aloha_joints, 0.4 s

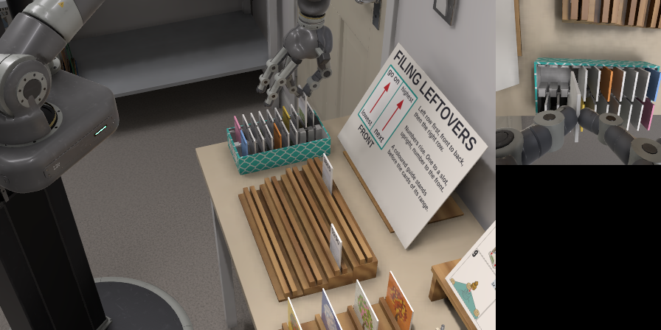R joints -88 62 -50 74 21 84 141, 376 556 988, -7 -8 -99, -66 -75 11, 0, tips 0 -13 175, 30 95 176, 0 9 178, -30 95 176. Torso joints 858. Base. Camera 1039 -619 1946, -43 61 -67, 84 54 -5
[-1.528, 1.076, -0.865, 1.299, 0.374, 1.469, 2.467, 0.00, 0.000, -0.013, 0.175, 0.030, 0.095, 0.176, 0.000, 0.009, 0.178, -0.030, 0.095, 0.176, 0.858, 0.000, 0.000, 0.000]

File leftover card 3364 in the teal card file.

[-1.526, 1.096, -0.854, 1.302, 0.399, 1.441, 2.472, 0.00, 0.000, -0.005, 0.172, 0.030, 0.095, 0.177, 0.000, -0.005, 0.172, -0.030, 0.096, 0.176, 0.858, 0.000, 0.000, 0.000]
